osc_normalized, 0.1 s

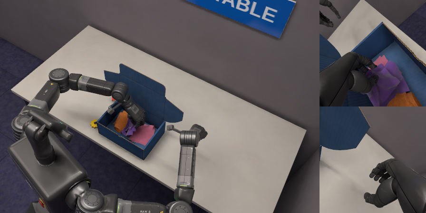R 604 -226 977, 6 2 -100, 96 28 7, 40, tips 14 19 124, 21 74 126, 4 74 125, -13 74 122, -27 77 110. L 488 69 900, 4 11 -99, -23 97 10, 0, tips 19 -46 121, 28 -59 126, 3 -59 125, -13 -53 122, -27 -54 109. Base. Camera -91 -637 2297, 43 40 -81, 72 -69 4

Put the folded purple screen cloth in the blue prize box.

[0.000, 0.000, 0.000, 0.000, 0.000, 0.000, 0.16, 0.000, 0.000, 0.000, 0.000, 0.000, 0.000, 0.000, 0.000, 0.000, 0.000, 0.000, 0.000, 0.000, 0.000, 0.000, 0.014, -0.046, -0.036, 0.000, 0.000, 0.000, 1.00, 0.000, 0.000, 0.000, 0.000, 0.000, 0.000, 0.000, 0.000, 0.000, 0.000, 0.000, 0.000, 0.000, 0.000, 0.000, 0.000, 0.000, 0.000]
